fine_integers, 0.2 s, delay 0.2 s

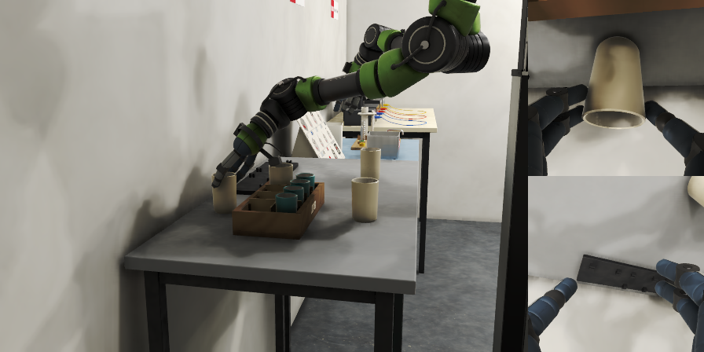R 304 -499 193, 39 15 -91, -27 96 4, 77, tips 0 -48 146, 12 47 147, -12 46 147. L 614 -9 80, 56 -23 -80, 39 92 0, 52, tips 0 35 145, 12 -34 147, -12 -35 147. Base. Camera 452 1235 355, 6 -98 -21, -100 -5 -2
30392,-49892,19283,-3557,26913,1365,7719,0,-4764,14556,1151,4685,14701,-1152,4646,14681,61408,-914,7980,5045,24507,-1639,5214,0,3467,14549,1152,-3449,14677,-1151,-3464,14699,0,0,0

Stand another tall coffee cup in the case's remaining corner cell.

30419,-49898,19275,-3557,26914,1365,7767,0,-4790,14555,1151,4722,14700,-1151,4652,14657,61046,-356,10143,5047,24514,-1641,3572,0,2577,14341,1152,-2768,14568,-1152,-2781,14591,-5,-14,1
